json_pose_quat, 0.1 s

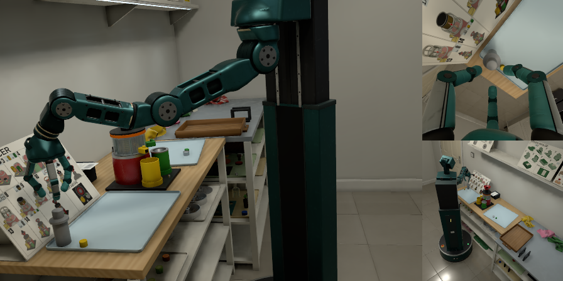R 683 -229 941, -1 0 -100, -71 70 1, 46, tips 0 -31 152, 27 16 152, -27 16 153. Base. Camera 1061 823 1320, -65 -71 -26, -72 69 -9
{"arm": {"position": [0.683, -0.229, 0.941], "rotation": [0.005, 0.388, -0.922, -0.002], "gripper": 0.046, "thumb": [0.000, -0.031, 0.152], "index": [0.027, 0.016, 0.152], "middle": [-0.027, 0.016, 0.153]}, "base": [0.000, 0.000, 0.000]}

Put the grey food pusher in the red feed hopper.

{"arm": {"position": [0.687, -0.232, 0.918], "rotation": [0.002, 0.416, -0.909, 0.002], "thumb": [0.000, -0.031, 0.153], "index": [0.027, 0.015, 0.153]}}
